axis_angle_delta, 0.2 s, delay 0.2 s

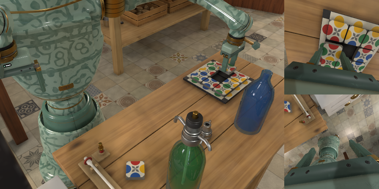R 385 -145 1007, 0 0 -100, 0 -100 0, 110. L 337 677 810, -1 -1 -100, 28 -96 0, 55. Base. Camera 1016 -83 1465, -68 33 -65, 45 89 -1

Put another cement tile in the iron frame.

right position: 0.0 0.0 0.0
left position: 0.2 -0.2 -0.9; rotation: 0.31 -0.95 -0.04 0.7; gripper: 4.5
base: 0.0 0.0 0.0
